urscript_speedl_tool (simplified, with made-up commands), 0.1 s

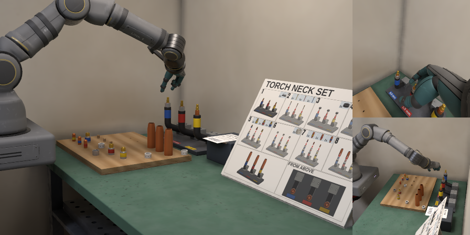R -25 189 1567, -42 82 40, 65 -3 76, 24, tips 13 14 104, 13 64 105, 5 36 62. Base. Camera 396, 0 18 98, 100 -1 0

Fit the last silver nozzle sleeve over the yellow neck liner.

speedl(in_tool([0.042, -0.210, 0.066, 0.28, -0.30, -0.52]), a=5)
rq_move(180)
set_thumb([0.000, 0.000, 0.000])
set_index([0.000, 0.000, 0.000])
set_middle([0.000, 0.000, 0.000])
set_base([0.000, 0.000, 0.00])
